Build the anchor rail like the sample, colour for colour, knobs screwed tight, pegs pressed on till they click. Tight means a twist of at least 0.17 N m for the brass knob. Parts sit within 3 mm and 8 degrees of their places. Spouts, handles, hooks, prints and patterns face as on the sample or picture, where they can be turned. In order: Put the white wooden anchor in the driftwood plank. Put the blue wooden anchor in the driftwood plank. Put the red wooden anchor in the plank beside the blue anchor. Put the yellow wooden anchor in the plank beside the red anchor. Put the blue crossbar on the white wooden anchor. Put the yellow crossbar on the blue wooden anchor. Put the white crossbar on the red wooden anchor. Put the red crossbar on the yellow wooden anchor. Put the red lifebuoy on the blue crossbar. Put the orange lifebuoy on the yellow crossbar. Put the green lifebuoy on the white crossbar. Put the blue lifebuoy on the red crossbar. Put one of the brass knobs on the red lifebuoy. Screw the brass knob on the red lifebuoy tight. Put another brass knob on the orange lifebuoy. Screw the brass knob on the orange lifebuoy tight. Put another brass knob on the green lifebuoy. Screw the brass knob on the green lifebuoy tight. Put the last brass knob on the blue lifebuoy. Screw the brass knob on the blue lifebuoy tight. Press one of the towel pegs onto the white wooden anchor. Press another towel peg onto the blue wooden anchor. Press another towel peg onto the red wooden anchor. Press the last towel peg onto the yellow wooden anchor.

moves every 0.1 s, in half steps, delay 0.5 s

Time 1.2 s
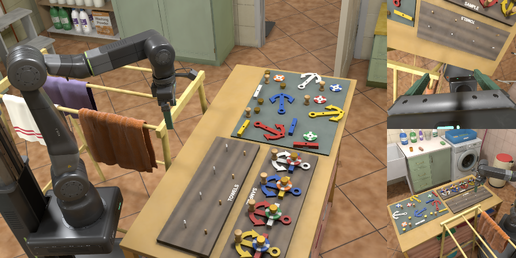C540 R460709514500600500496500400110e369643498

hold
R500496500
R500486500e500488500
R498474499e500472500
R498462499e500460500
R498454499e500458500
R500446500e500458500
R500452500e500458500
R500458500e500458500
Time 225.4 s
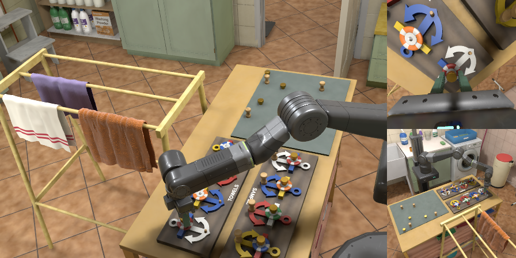C540 R463765453500600500544500410032e551676460

R504498501499386502500
R504498501499386502500
R504496501500386500500
R502498501500386500500
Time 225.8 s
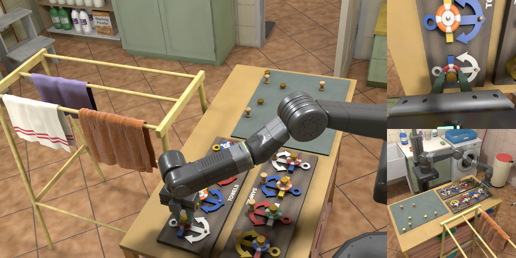C540 R463765454500600500596500472032e551676460

R502498501500386500500
R504498501500386500500
R504498501500386500500
R502498501500386500500
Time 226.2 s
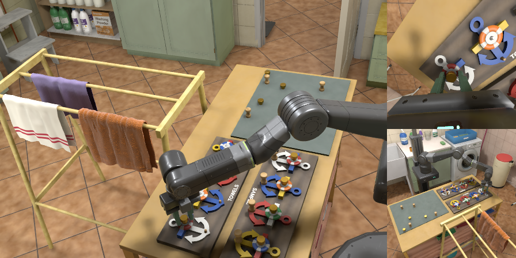C540 R463765454500600500584500554032e551676460

R502496501500386500500
R503496499500386500500
R504498500500386500500
R504498501500386500500
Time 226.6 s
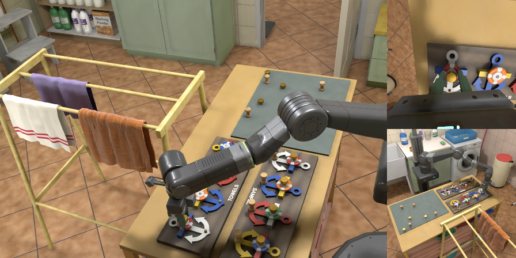C540 R463765454500600500515500599032e551676460

R502498501500386500500
R502498501499386502500
R502498501499386502500
R504496501500386500500
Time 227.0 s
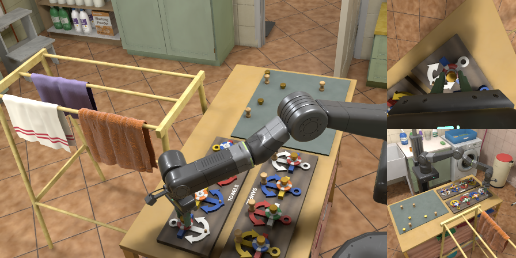C540 R463765453500600500436500577032e551676460

R504498501502386501500
R502498501500386500500
R502496501500386500500
R504498501500386500500
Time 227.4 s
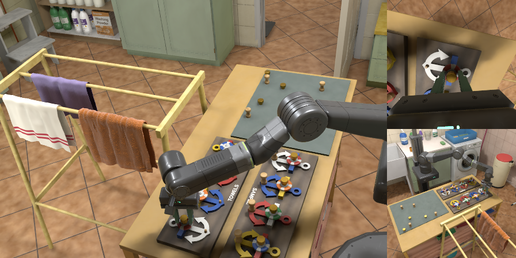C540 R463765453500600500400500502032e551676460

R504498501499386502500
R502498501500394500484
R502498501500432500500
hold
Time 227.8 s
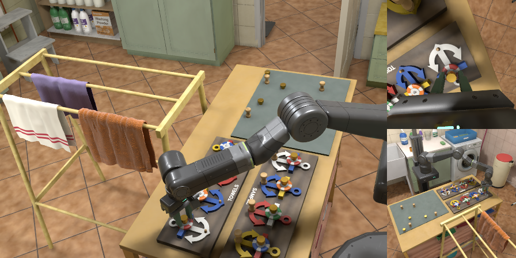C540 R463765453500600500432500426032e551676460

R504496501
hold
R504496501500500500500
hold
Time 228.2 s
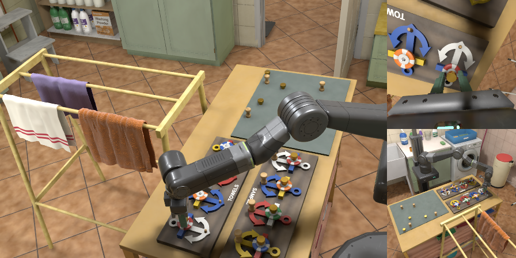C540 R463765453500600500504500400032e551676460

hold
R504496501500500500490
R504496501500508500500
R504496501500546500500
R502496501500586500500
R502498501500486500500
hold
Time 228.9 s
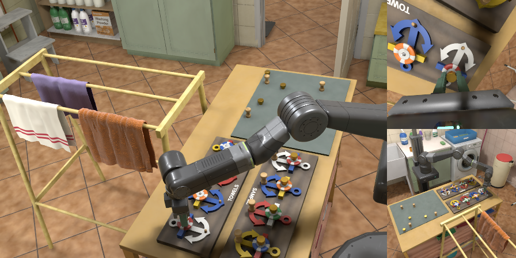C540 R463765453500600500509500400023e551676460

R504498501
hold
hold
R504498501500518500500
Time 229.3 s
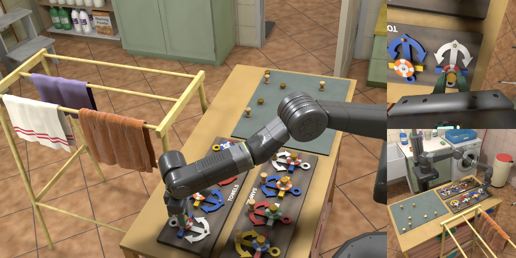C540 R463765453500600500477500403024e551676460

R504498501499534502510
R502498501499528502509
R502498501500512500500
hold
hold
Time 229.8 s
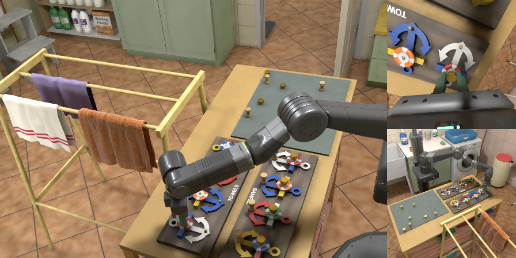C540 R463765453500600500501500400023e551676460

hold
R504494501
R504480501
R504464501
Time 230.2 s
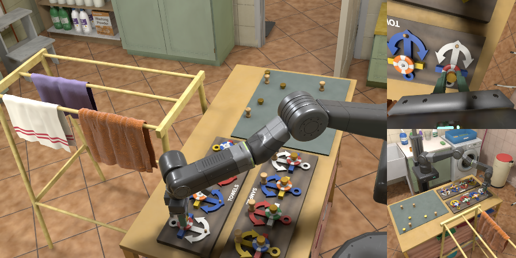C540 R463765453500600500486500401027e551676460

R504448506
R509444516500502500504
R525456546500508500500
R540472578500514500500
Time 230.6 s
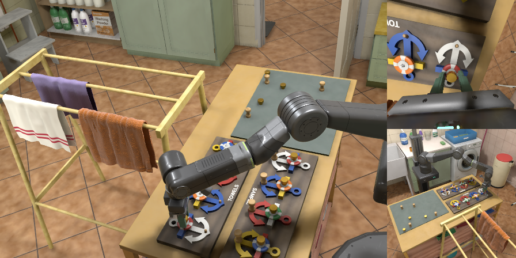C540 R463765453500600500485500401033e551676460

R552486604500516500500
R559496618500518500500
R561502623500520500500
R561502623500520500500
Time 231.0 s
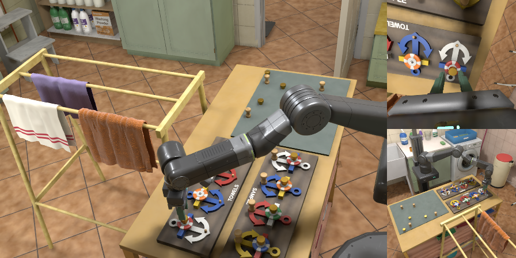C540 R464756455500600500484500401033e553670461

R560502620500520500500
R560502620500520500500
R561504623500520500500
R561504623500518500500
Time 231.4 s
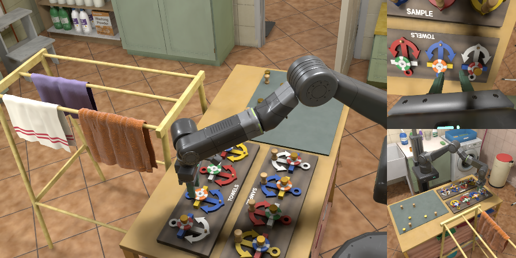C540 R474752475500600500473500404037e559655472

R561504623503518499500
R560502622503520499500
R560502620500520500500
R560502620500520500500
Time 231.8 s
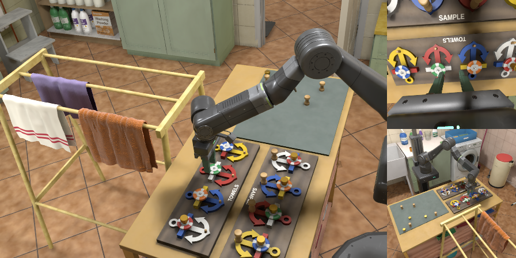C540 R487753501500600499459499409037e565645485

R561504623500520500500
R560504622500518500500
R560504622503518499500
R560504620503520499500
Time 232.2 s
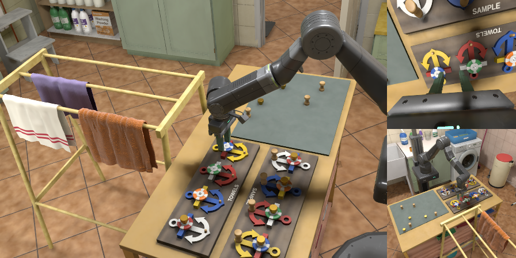C540 R501755527500600500446500416037e570640499

R560504620500520500500
R560504620500520500500
R560504620500520500500
R559504618502518501500
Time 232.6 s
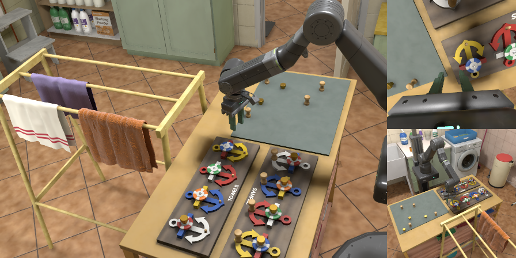C540 R514755554499600499434499425037e575639514

R555510612503518499500
R548518596501516498500
R533528564500510500500
R517532533502506501500
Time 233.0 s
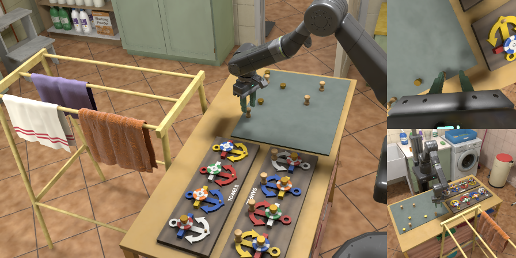C540 R527757580500600499424499435037e580641529

R507522509
R502512501
R501504498
hold
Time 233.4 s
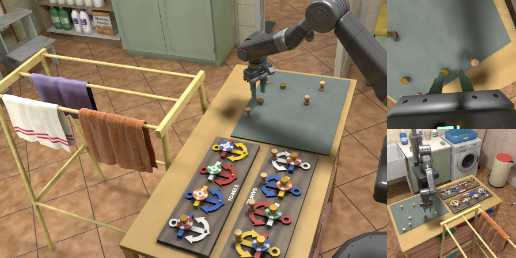C540 R539759604500600499416500446037e584647543

hold
hold
hold
hold
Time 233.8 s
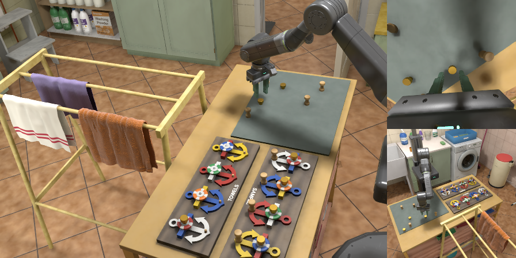C540 R541765609500600500414500448037e584651547

R500498494
R498498493
hold
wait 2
R501508498
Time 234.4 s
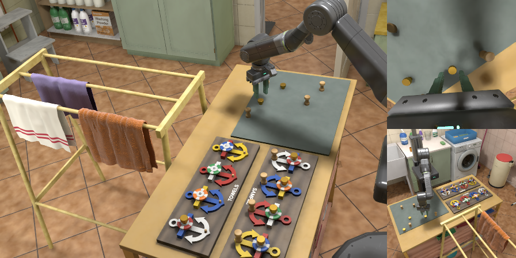C540 R541765609500600500414500448037e584651547

R501518498
R500530500
R500534500
R501530498
R501518496
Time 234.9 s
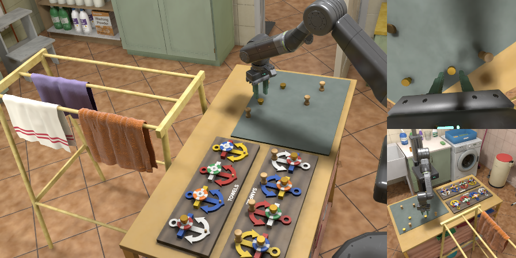C540 R541765608500600500414500448037e584651547

R501510496
hold
hold
R501496498500500500483
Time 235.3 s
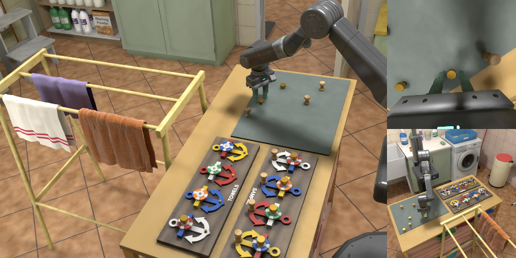C540 R541772608500600500414500448037e582655548

hold
hold
hold
hold
hold
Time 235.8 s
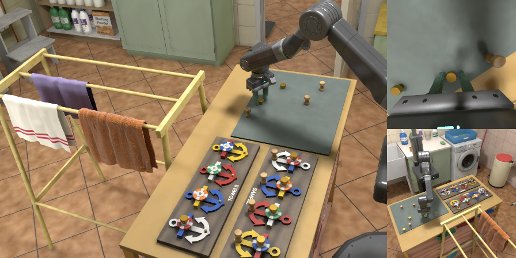C540 R541774608500600500414500448037e581656549

hold
R503498499500500500495
hold
hold
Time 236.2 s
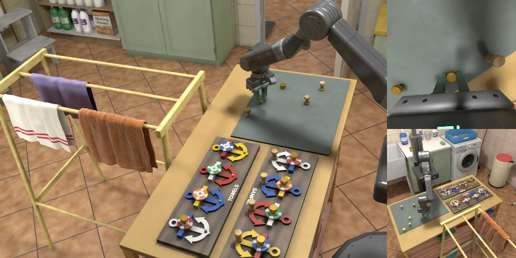C540 R541774608500600500414500448024e581656549

hold
R501482498
R500462496
R495436485500498500500
R488420470500494500500
R473422442500486500500
R461440414500480500500
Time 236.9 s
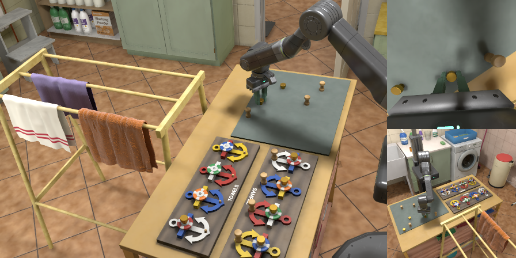C540 R541774608500600500414500448024e582656549

R450466392500478500500
R445486384500476500500
R442496380500474500500
R443498381500474500500
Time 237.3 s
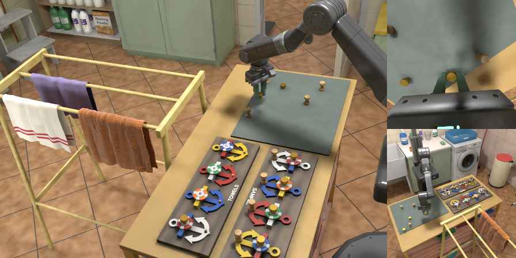C540 R539762605500600500415500447024e584649544

R443498381500474500500
R443498381500474500500
R446498380498474499500
R445498382497474501500
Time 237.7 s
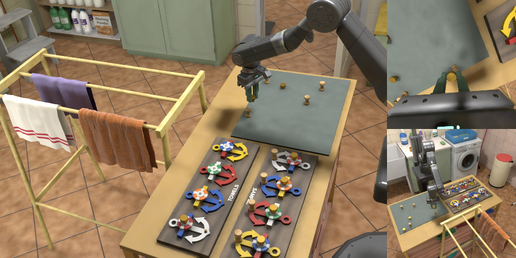C540 R529754585500600500425500434024e581641531

R443498381499474502500
R443500381499474502500
R445500382500474500500
R445498384500474500500
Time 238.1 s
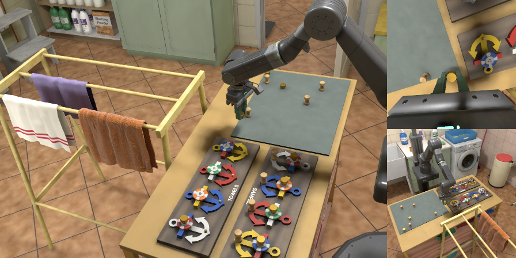C540 R516754559500600501440501420024e576639516

R445496382500474500500
R445498382497474501500
R445500384497474501500
R444500386499476502500
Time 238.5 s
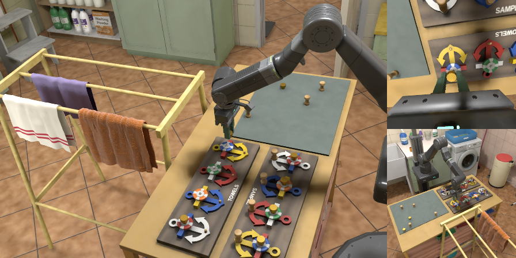C540 R503754534500600500457500410024e571640502

R448506392500478500500
R457512406500480500500
R472524440499486502500
R488528470499492502500
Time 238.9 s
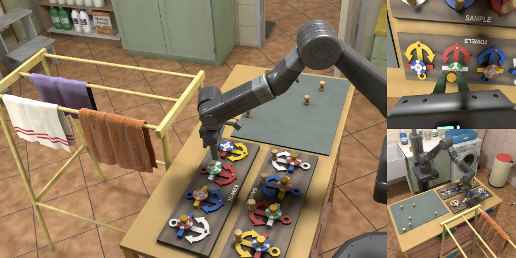C540 R490754508500600500475500403024e565644489

R497524490
R501514498
hold
hold
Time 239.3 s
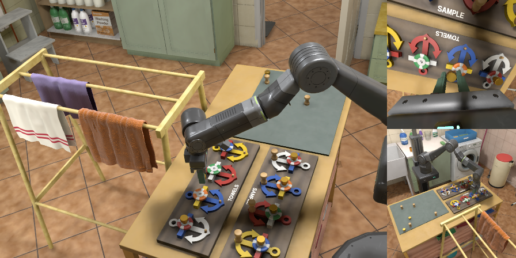C540 R478756485501600501492501400024e559653477

hold
hold
hold
R505498504
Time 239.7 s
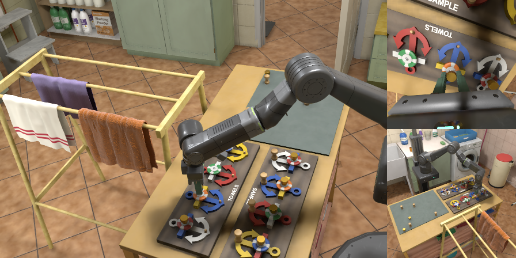C540 R476761481500600500496500400024e557657474

R504498506
hold
hold
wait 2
R502500501
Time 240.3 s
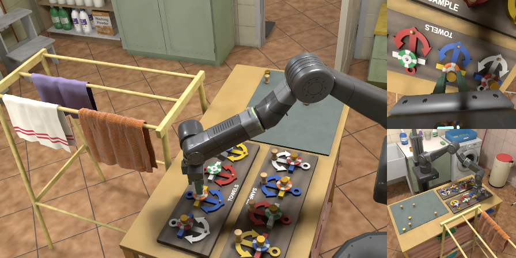C540 R476761481500600500495500400024e557657474

R502502501
R502504501
R502504501
R504504501
R504506501
R502506501
R502506501
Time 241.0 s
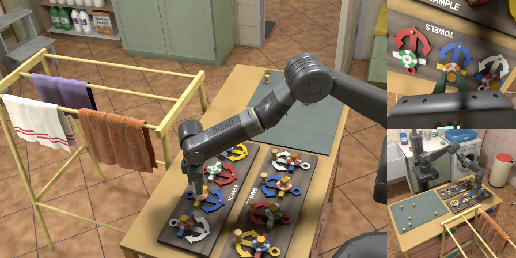C540 R476762481500600500495500400024e557657475

hold
hold
R504500501500546500500
R504500501500594500500
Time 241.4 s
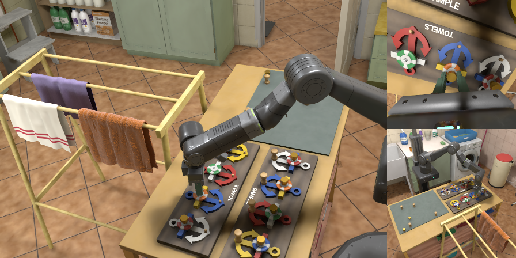C540 R476763481500600500495500400024e557658474

R504500501500614500500
R504500501500614500500
R502500501500614500500
R502500501500614500500
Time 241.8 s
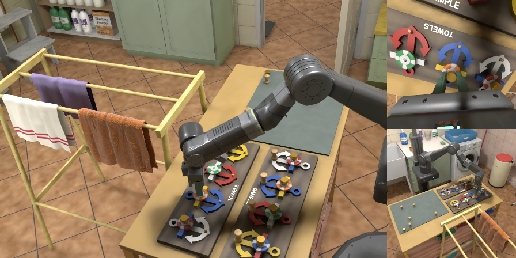C540 R476763481500600500492500400024e556659474

R502500501500614500500
R504500501500614500500
R504500501499614502500
R504500501500614500500
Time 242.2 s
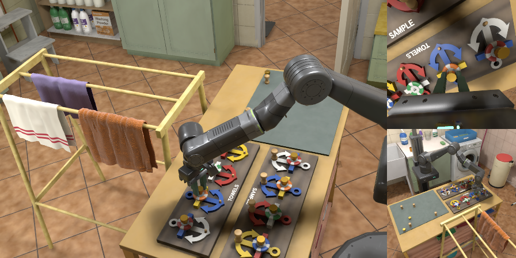C540 R476763481500600500421500439024e556659474

R504500501500614500500
R504500501500614500500
R504500501500614500500
R504500501500616500500
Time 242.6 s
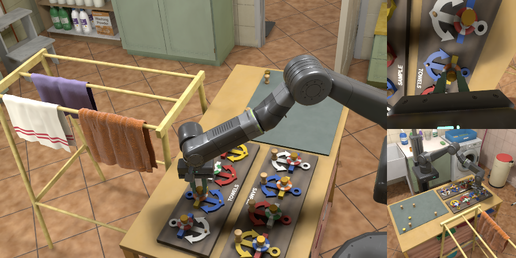C540 R476764481500600500402500519024e556659474

R504500501500616500500
R504500501500614500500
R504500501500614500500
R504500501500614500500
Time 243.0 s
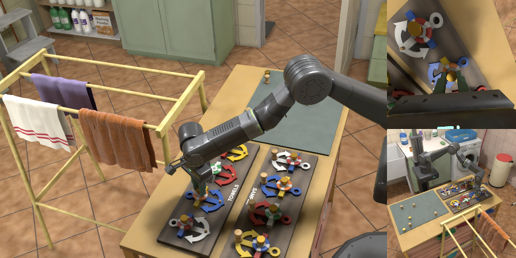C540 R476764481500600500449500586024e556659475

R504500501500614500500
R504500501500614500500
R504500501500614500500
R504500501500614500500
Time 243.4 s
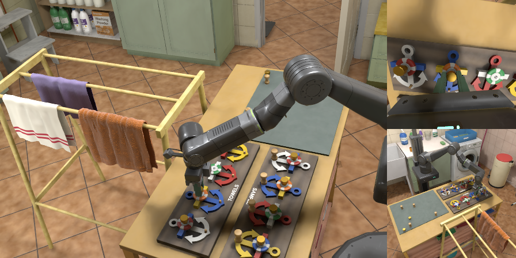C540 R476764481500600500532500595024e556659474

R504500501500614500500
R504500501500614500500
R504500501500614500500
R504500501500614500500
